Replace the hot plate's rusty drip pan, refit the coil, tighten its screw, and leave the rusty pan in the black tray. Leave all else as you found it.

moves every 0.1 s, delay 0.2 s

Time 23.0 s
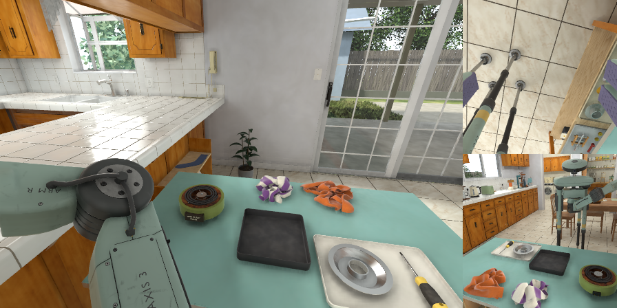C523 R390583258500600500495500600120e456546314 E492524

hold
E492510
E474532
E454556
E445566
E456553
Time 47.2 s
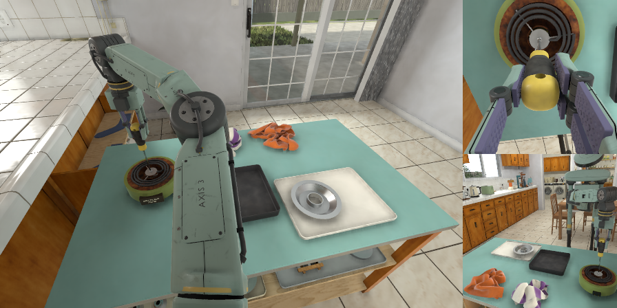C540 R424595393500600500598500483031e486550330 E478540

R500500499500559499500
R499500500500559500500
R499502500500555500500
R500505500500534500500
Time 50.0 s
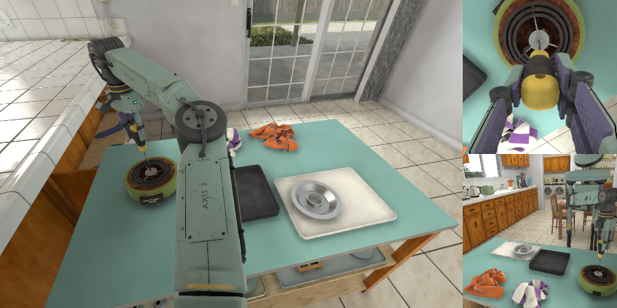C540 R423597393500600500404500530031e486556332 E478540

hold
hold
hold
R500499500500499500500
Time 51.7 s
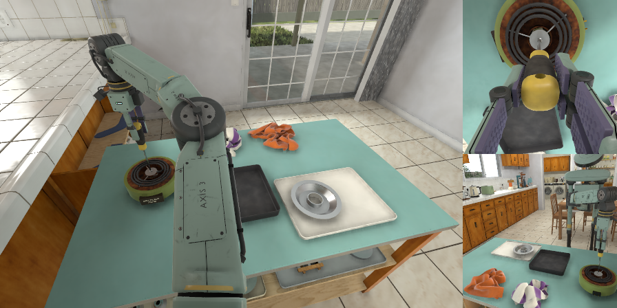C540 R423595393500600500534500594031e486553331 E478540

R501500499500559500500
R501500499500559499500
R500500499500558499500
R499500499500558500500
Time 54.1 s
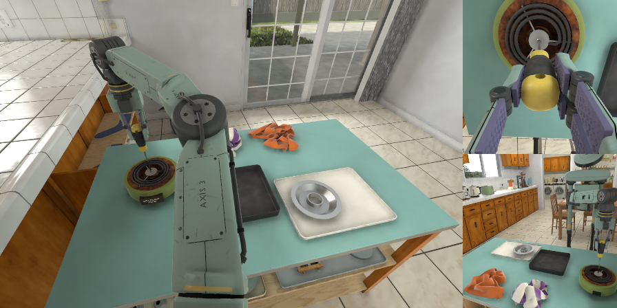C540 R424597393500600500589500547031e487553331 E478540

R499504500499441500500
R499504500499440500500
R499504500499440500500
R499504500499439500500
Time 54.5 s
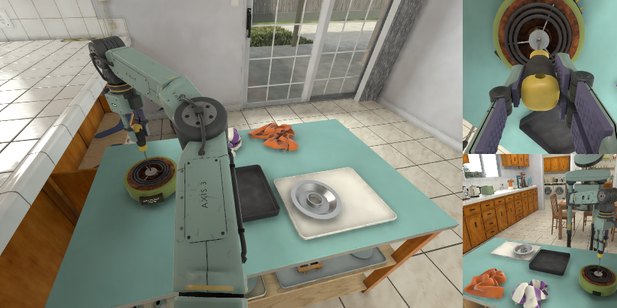C540 R423597393500600501513499599031e486554331 E478540

R499504500499440500500
R499504500499440500500
R500504500499441500500
R500504500499441500500
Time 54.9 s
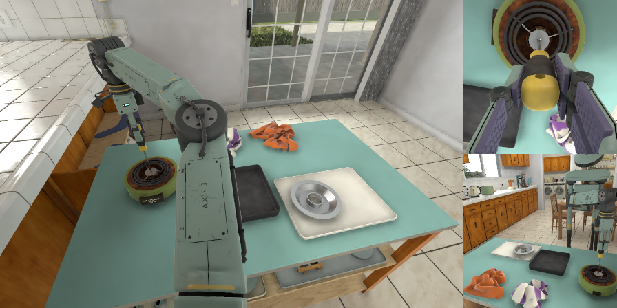C540 R423596393500600501441500581031e486555332 E478540

R500504500499440500500
R500504500499444500500
R500504500499464500500
R500504500499486500500
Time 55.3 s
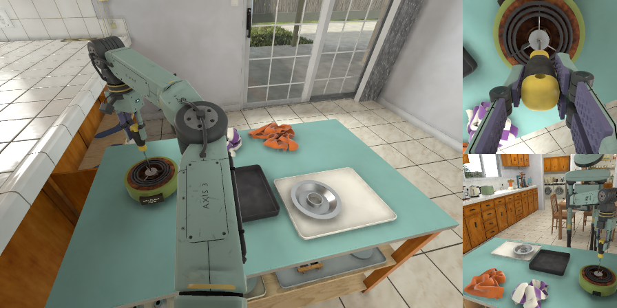C540 R423596393500600500400500509031e486556332 E478540

hold
hold
R500499500
R500494500500503500500
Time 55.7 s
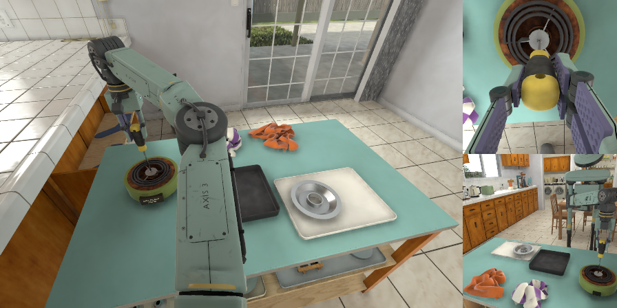C540 R423596393500600500401500488031e486556332 E478540

R500493500500523500500
R500496500500545500500
R500499501500557500500
R500500502500559500500
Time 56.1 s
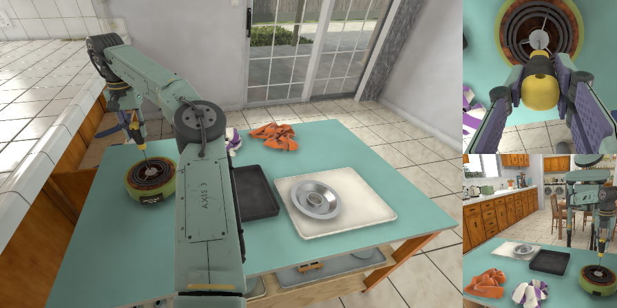C540 R423595393500600500402500520031e485555332 E478540

R501499501500559500500
R501500500500559500500
R501500500501558500500
R501500500500558500500
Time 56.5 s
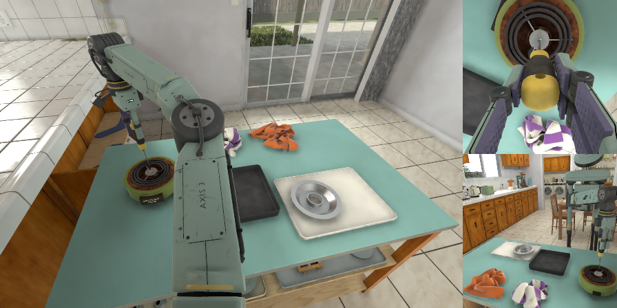C540 R423595393500600500461500592031e485554331 E478540

R502500500500558500500
R501500500500560500500
R501499499500558500500
R500499499500559500500
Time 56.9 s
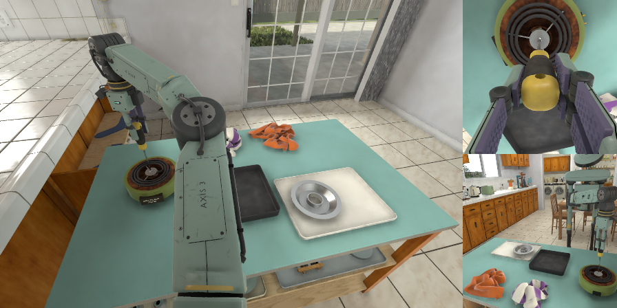C540 R424595393500600500534500594031e486553331 E478540

R501500499500558500500
R500500499500559500500
R500500499500558500500
R500500499500558500500
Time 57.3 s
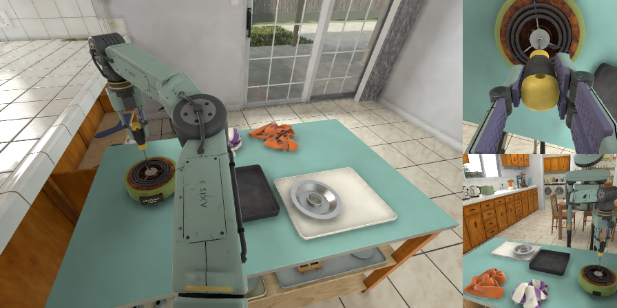C540 R424595393500600500594500535031e487551330 E478540

R500500499500559499500
R499499500500559499500
R499499499500559500500
R500500499500557500500
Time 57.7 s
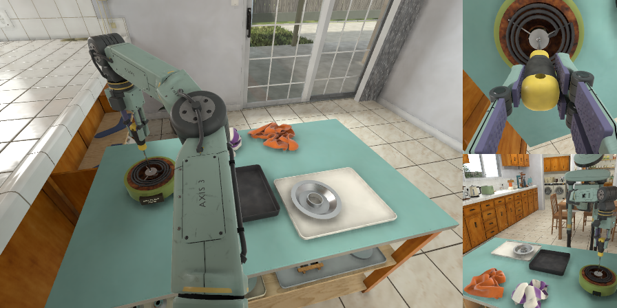C540 R424595393500600500588500452031e486550330 E478540

R500501500500558500500e499493497
R499502500500555500500
R499505500500534500500
R500508500500510500500
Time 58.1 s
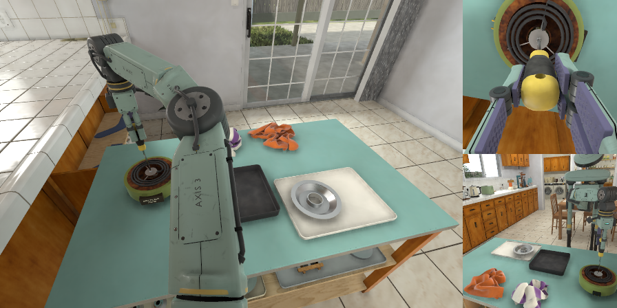C540 R423595393500600500524500403031e486547329 E478540

R501506500500479500500
R501504500500455500500
R500504500499442500500
R500504501499440500500
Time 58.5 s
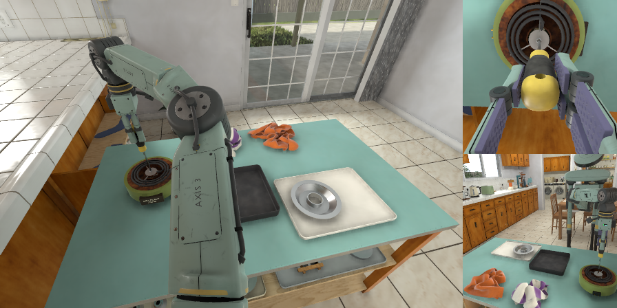C540 R423596393500600500543500410031e487548330 E478540

R500504501500439500500
R500504501500439500500
R500504501499441500500
R500504501499441500500
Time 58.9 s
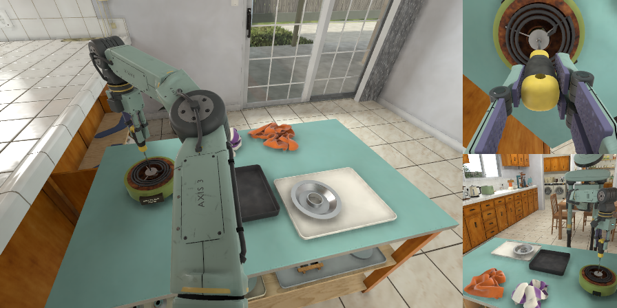C540 R424596393500600500597500475031e487550330 E478540

R500504500499440501500
R500504501499441501500
R499504501499440501500
R499504500499439500500
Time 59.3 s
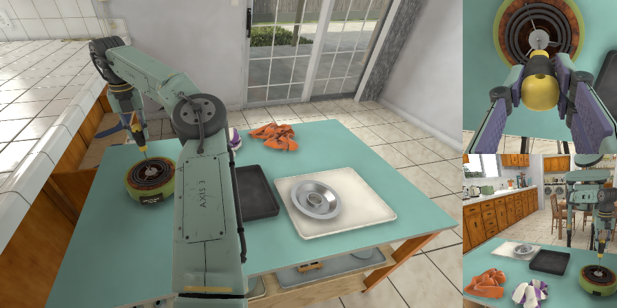C540 R424596393500600500583500555031e487552331 E478540

R499504500500439500500
R499504500499440501500
R499504501499441500500
R499504500499440500500
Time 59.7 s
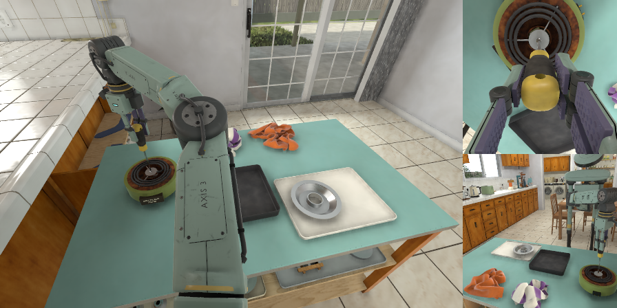C540 R423596394500600501513499599031e486554331 E478540

R499504500499440500500
R499504500499440500500
R499504500499441500500
R500503499499441500500
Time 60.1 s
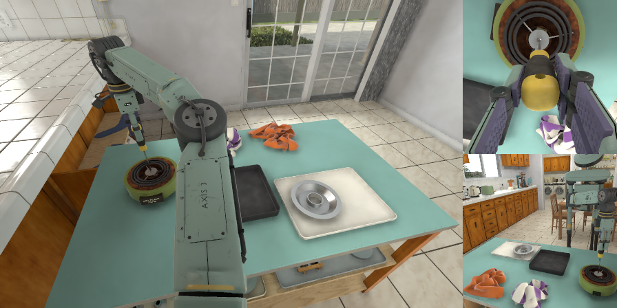C540 R423596394500600501433500574031e486555332 E478540

R500503499499440500500
R500503499499444500500
R500503500499464500500
R500504500499485500500
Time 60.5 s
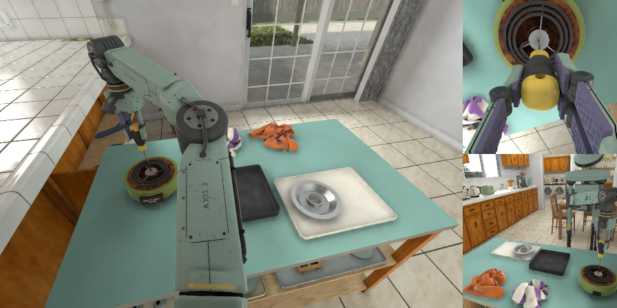C540 R423596393500600501400500500031e486556332 E478540

hold
hold
R500498500
R500494501499503500500
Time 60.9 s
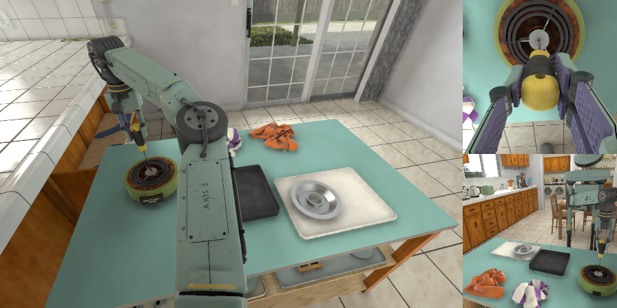C540 R423596393500600501401500488031e486556332 E478540

R500493501499523500500
R500496500500545500500
R501500500501556500500
R501500501501559500500
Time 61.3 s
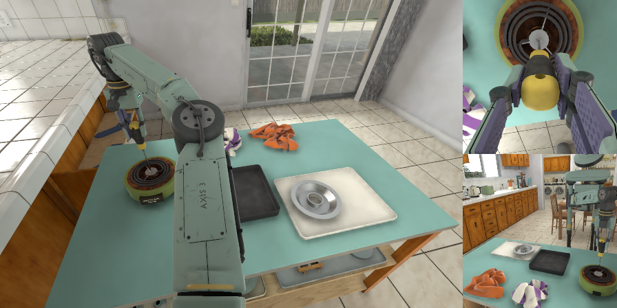C540 R423594393500600499402500520031e485555331 E478540

R501500501500558500500
R501500500500559500500
R501500500500558500500
R501499500500559500500
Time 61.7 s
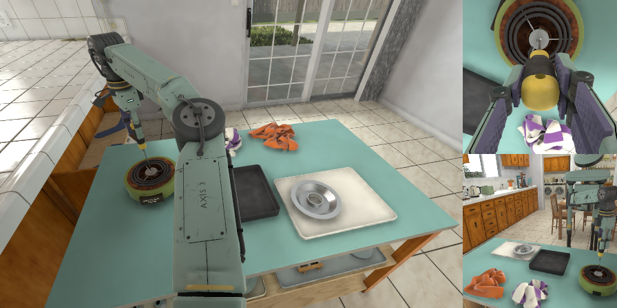C540 R423595393500600500451500587031e485554331 E478540

R501499500500558500500
R501500500500559500500
R501500499500558500500
R501500499500558500500
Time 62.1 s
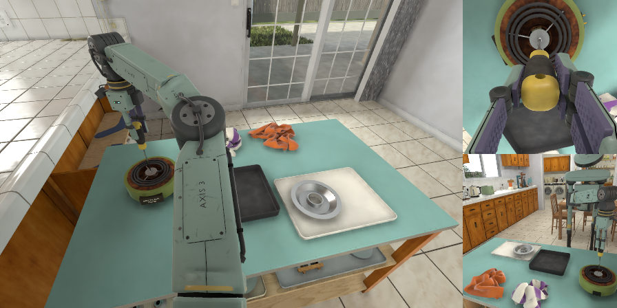C540 R424594393500600500544500590031e486553331 E478540

R500500499500559500500
R500500499500559500500
R500499499500558500500
R500499499500558500500
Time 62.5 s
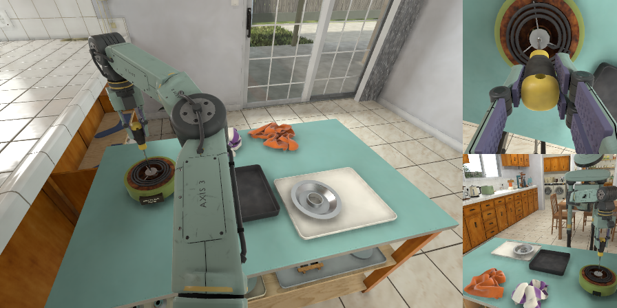C540 R424595393500600500594500535031e486551330 E478540

R500499499500559500500
R499500499500559499500
R499500499500559499500
R499500500500559500500
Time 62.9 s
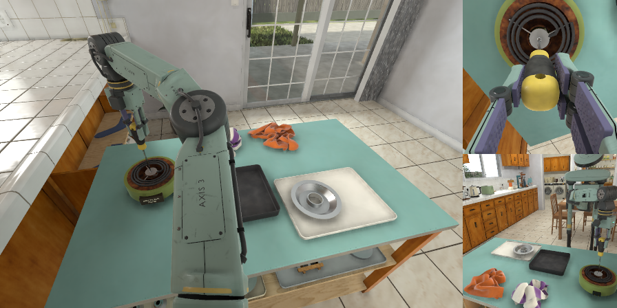C540 R424594393500600500588500453031e486549330 E478540

R500501500500557500500
R500502500500554500500
R499505500500535500500
R500507500500510500500
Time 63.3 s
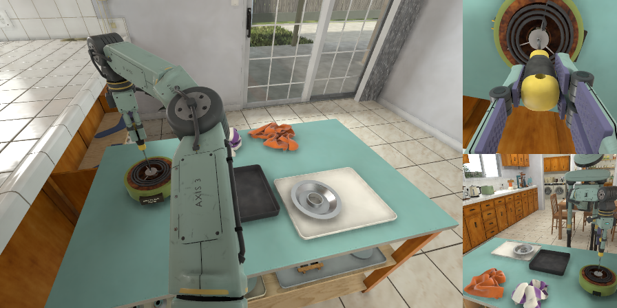C540 R423595393500600500525500403031e486548329 E478540

R501506500500479500500
R501504500500455500500
R500504500499443500500
R500504501499440500500
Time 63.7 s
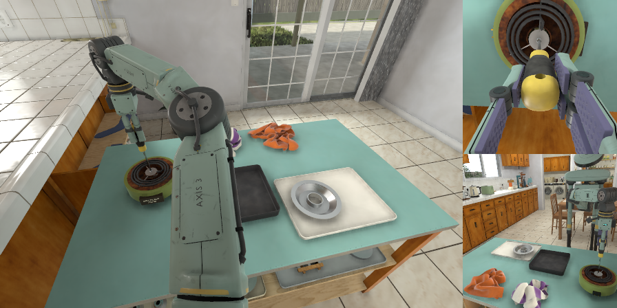C540 R423596393500600500543500410031e487549330 E478540

R500504500500439500500
R500504500500440500500
R500504501499440500500
R500504501499440500500
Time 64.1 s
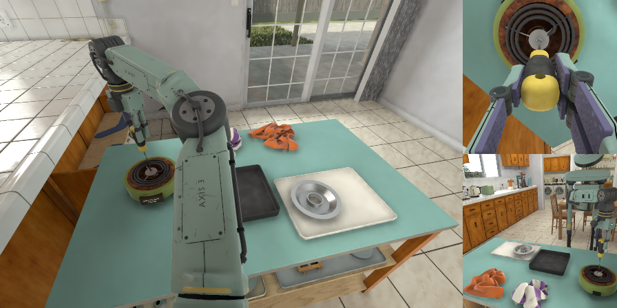C540 R424596393500600500597500474031e487551330 E478540

R500504501500440500500
R500504501499440500500
R500503501499440500500
R499503501499441500500
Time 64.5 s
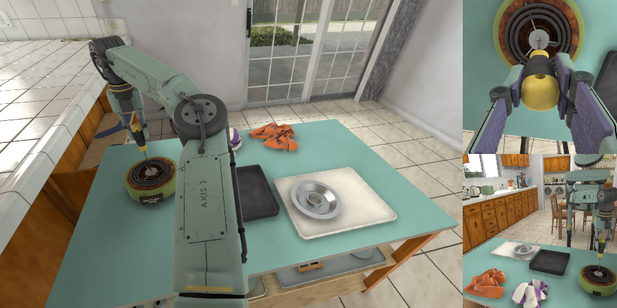C540 R424596393500600500583500556031e487552331 E478540

R499503501499441500500
R499503500499440500500
R499503500500440501500
R499503500499440501500
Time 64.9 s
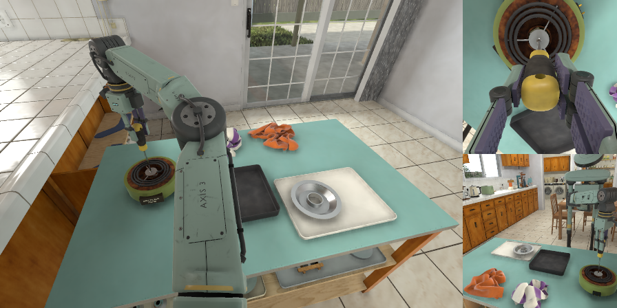C540 R423596394501600500502500600031e486554331 E478540

R499503500499440500500
R499503500499440500500
R499503499499440500500
R499503499499440500500
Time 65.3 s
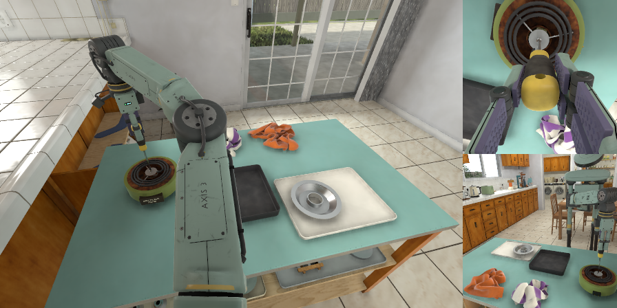C540 R423596394500600500433500574031e486555332 E478540

R499503499499441500500
R500503499499444500500
R500503500499463500500
R500503500499485500500
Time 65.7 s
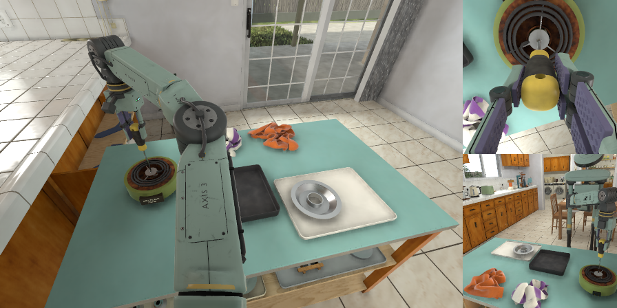C540 R423596393500600500400500500031e486556332 E478540

hold
hold
R500498500
R500494500499504500500
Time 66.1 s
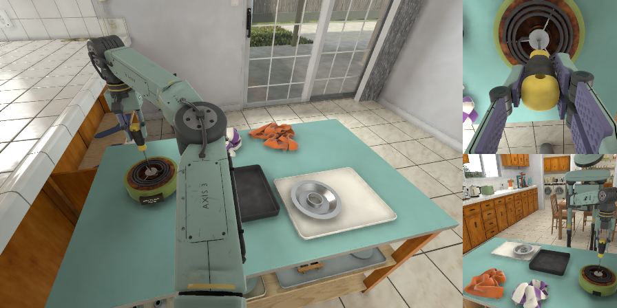C540 R423596393500600500401500487031e485556332 E478540

R500494500500524500500
R501496500501545500500
R501499501500556500500
R501500501500557500500
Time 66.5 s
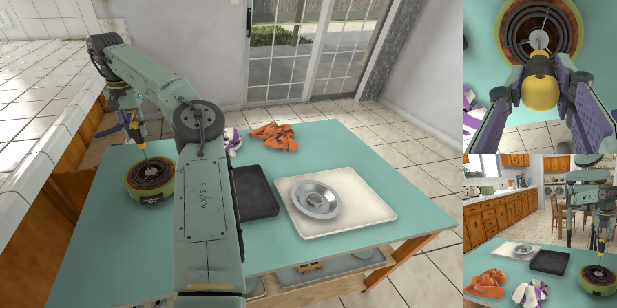C540 R423594393500600500402500522031e485555331 E478540

R501500500500558500500
R501500500500558500500
R501500500500558500500
R501500500500558500500
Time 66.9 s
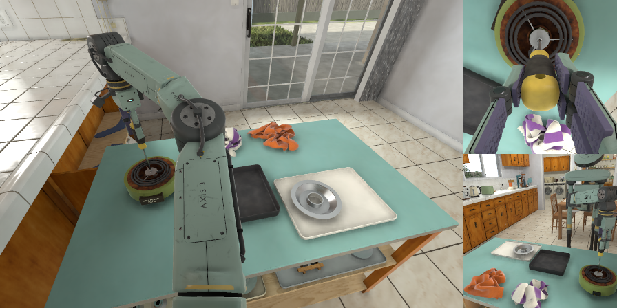C540 R423594393500600500451500587031e485554331 E478540

R501499500500559500500
R501499499500559500500
R501500499500558500500
R501500499500559500500
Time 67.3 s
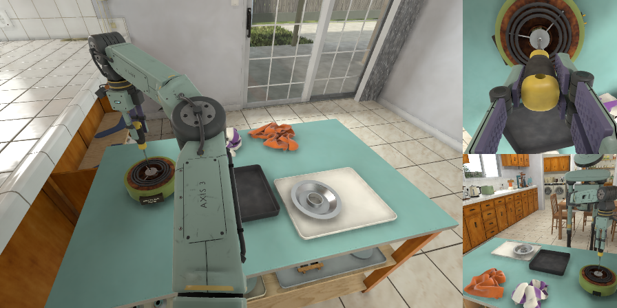C540 R424594393500600500544500590031e486553331 E478540

R500500499500558500500
R499500499500559499500
R499500499500559499500
R499499499500559500500
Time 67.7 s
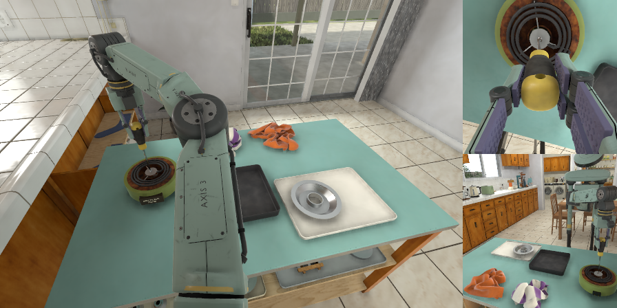C540 R424594393500600500593500536031e486551330 E478540

R500499499500559500500
R500499499500559500500
R499500499500559500500
R499500500500558500500
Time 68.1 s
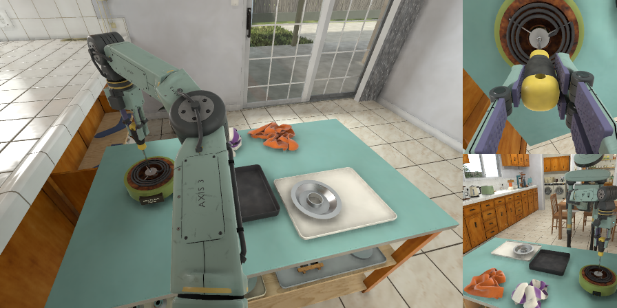C540 R424594393500600500588500452031e486549330 E478540

R499501500500558500500
R499502500500555500500
R499505500500534500500
R500508500500510500500
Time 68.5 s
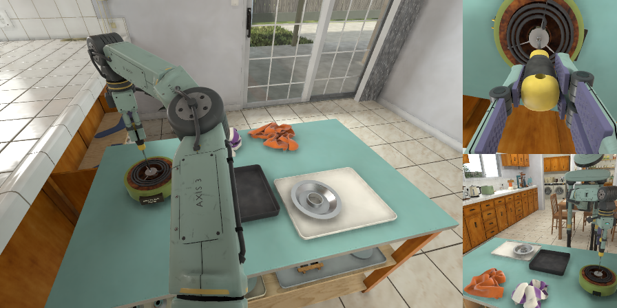C540 R423595393500600500525500403031e486548329 E478540

R501506500500478500500
R501504500499455500500
R501504500499444500500
R501504500499440500500
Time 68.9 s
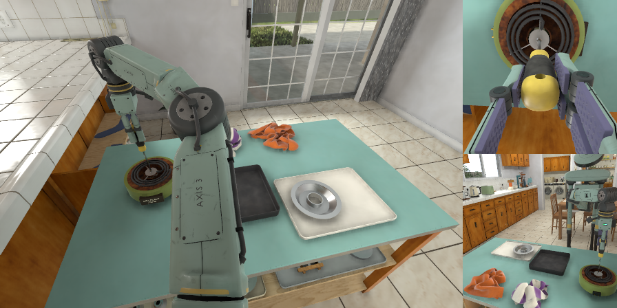C540 R423596393500600500543500410031e487549330 E478540

R501504500499441500500
R500504501499440500500
R500504501499440500500
R500504501500440500500
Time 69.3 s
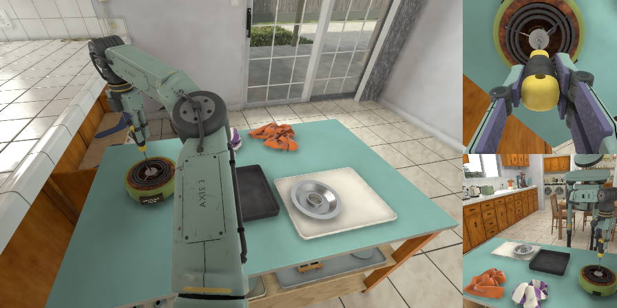C540 R424596393500600500597500474031e487551330 E478540

R500504501500440501500
R500504501499441501500
R500504501499441500500
R499504501500441500500
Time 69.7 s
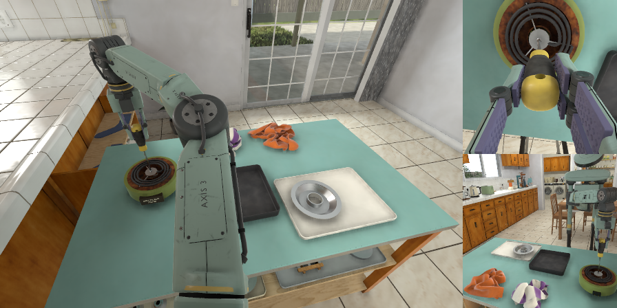C540 R424596393500600500577500564031e487552331 E478540

R499504501499440500500
R500503501499439500500
R499503501499441500500
R499503500499440501500
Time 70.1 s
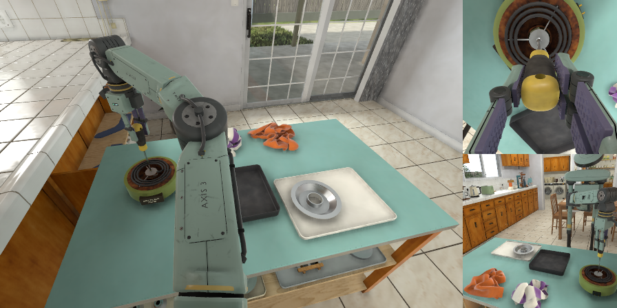C540 R424596393501600500513500599031e486554331 E478540

R499503500499440501500
R499503500499440500500
R499503500499439500500
R499503500499440500500
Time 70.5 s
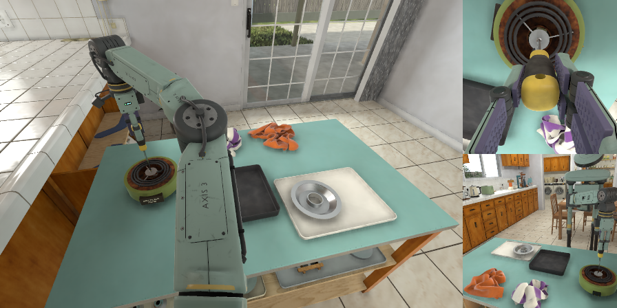C540 R423596394500600500433500575031e486555332 E478540

R500503500499441501500
R500503499499444500500
R500503499500464500500
R500503500500485500500
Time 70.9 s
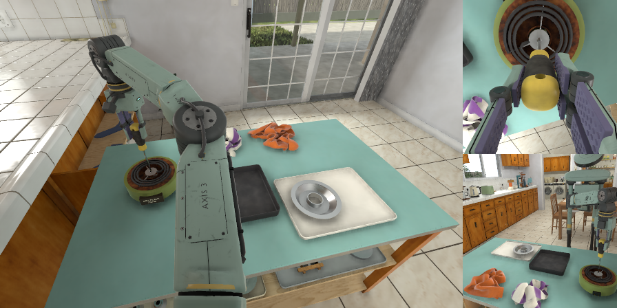C540 R423596393500600500400500500031e485556332 E478540

hold
hold
R502491500500501500500
R509482500500503500500
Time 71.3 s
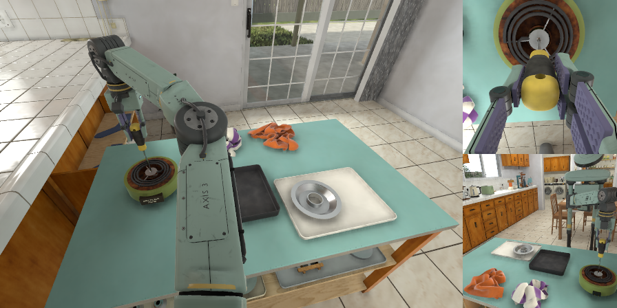C540 R423596393500600500401500487031e486556332 E478540

R528483498502512501500
R547494497504521502500
R561501497504527503500
R563502496504528504500
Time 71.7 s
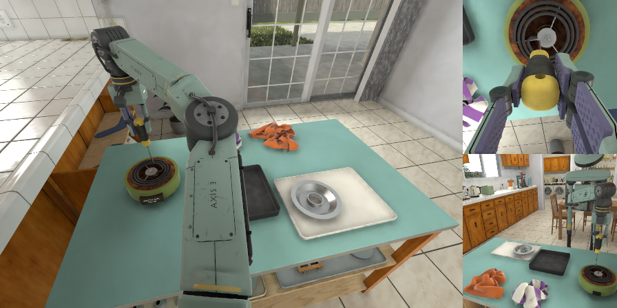C540 R434591393499600504400499504031e499553331 E478540

R564501496504529505500
R563500496504528505500
R563501496503528505500
R565502496504528505500
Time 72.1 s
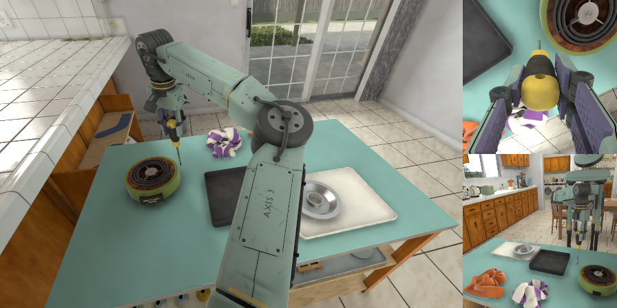C540 R460591391496599512410491544031e527553324 E478540

R564501496504528505500
R565501496504529505500
R562501496503527506500
R564502496503528508500
